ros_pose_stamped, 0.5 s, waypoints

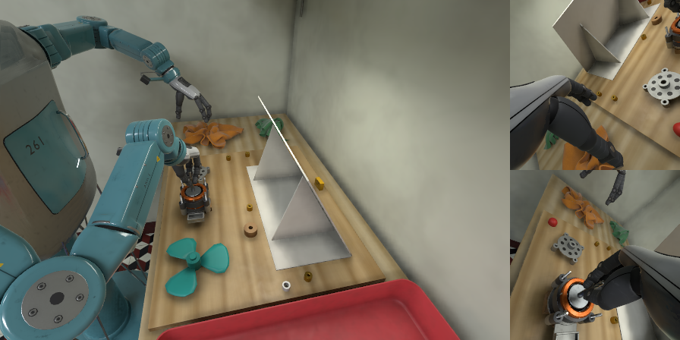R 416 -2 125, 2 2 -100, 49 87 2, 0, tips 16 41 124, 24 56 126, 6 53 125. L 427 312 170, 0 0 -100, -92 39 0, 94, tips 15 8 124, 24 -101 125, 6 -101 125. Base. Camera 482 -544 547, 16 79 -60, 98 -20 1
right_pose: {position: {x: 0.4156, y: -0.0016, z: 0.1254}, orientation: {x: 0.255, y: 0.967, z: 0.011, w: 0.008}}
right_gripper: {position: 0.0000}
right_thumb: {thumb_x: 0.0157, thumb_y: 0.0411, thumb_z: 0.1236}
right_index: {index_x: 0.0245, index_y: 0.0556, index_z: 0.1259}
right_middle: {middle_x: 0.0064, middle_y: 0.0534, middle_z: 0.1254}
left_pose: {position: {x: 0.4274, y: 0.3120, z: 0.1705}, orientation: {x: 0.553, y: -0.834, z: 0.000, w: 0.000}}
left_gripper: {position: 0.0940}
left_thumb: {thumb_x: 0.0151, thumb_y: 0.0078, thumb_z: 0.1244}
left_index: {index_x: 0.0235, index_y: -0.1013, index_z: 0.1254}
left_middle: {middle_x: 0.0063, middle_y: -0.1011, middle_z: 0.1254}
base: {forward: 0.0000, left: 0.0000, turn_left: 0.000}

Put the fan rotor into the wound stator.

right_pose: {position: {x: 0.4159, y: -0.0014, z: 0.1179}, orientation: {x: 0.255, y: 0.967, z: 0.010, w: 0.007}}
right_thumb: {thumb_x: 0.0157, thumb_y: 0.0485, thumb_z: 0.1210}
right_index: {index_x: 0.0225, index_y: 0.0503, index_z: 0.1237}
right_middle: {middle_x: 0.0063, middle_y: 0.0502, middle_z: 0.1234}
left_pose: {position: {x: 0.4270, y: 0.3120, z: 0.1707}, orientation: {x: 0.552, y: -0.834, z: 0.000, w: 0.000}}
left_gripper: {position: 0.0937}
left_thumb: {thumb_x: 0.0150, thumb_y: 0.0078, thumb_z: 0.1246}
left_index: {index_x: 0.0235, index_y: -0.1012, index_z: 0.1254}
left_middle: {middle_x: 0.0063, middle_y: -0.1009, middle_z: 0.1254}
base: {forward: 0.0000, left: -0.0001, turn_left: 0.000}
